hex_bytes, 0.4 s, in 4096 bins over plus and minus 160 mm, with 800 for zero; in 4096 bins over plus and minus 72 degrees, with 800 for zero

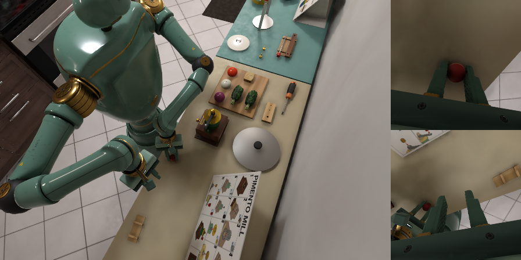R -177 702 154, 19 97 -13, -56 0 -83, 30. L -151 916 306, 3 92 -39, -100 -1 -9, 26. Base. Camera 940, -5 90 43, 100 5 0

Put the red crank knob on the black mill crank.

800800800800800800BA885D77C4F68108027DFDA5800800800
